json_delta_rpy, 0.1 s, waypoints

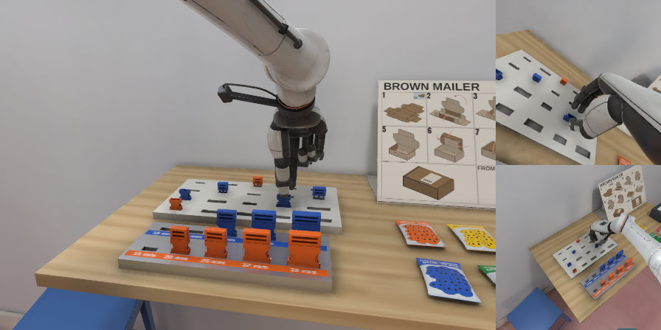R 685 -348 66, 4 -1 -100, 99 -12 4, 23, tips 21 44 176, 34 88 178, 9 89 178, -14 57 94, -30 55 84. Base. Camera 3 -318 318, 95 7 -30, 7 -100 -1

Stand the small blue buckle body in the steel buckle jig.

{"arm": {"position": {"x": -1.3, "y": 1.2, "z": -9.3}, "rotation": {"roll": 0.1, "pitch": -0.2, "yaw": 0.4}, "grip": 0.16, "thumb": {"thumb_x": 0.1, "thumb_y": -0.8, "thumb_z": 0.0}, "index": {"index_x": 0.0, "index_y": -0.8, "index_z": 0.0}, "middle": {"middle_x": 0.0, "middle_y": -0.5, "middle_z": 0.0}, "ring": {"ring_x": -0.1, "ring_y": -0.1, "ring_z": 0.0}, "little": {"little_x": -0.5, "little_y": 0.1, "little_z": -1.2}}, "base": {"forward": -0.4, "left": 0.7, "turn_left": 0.0}}
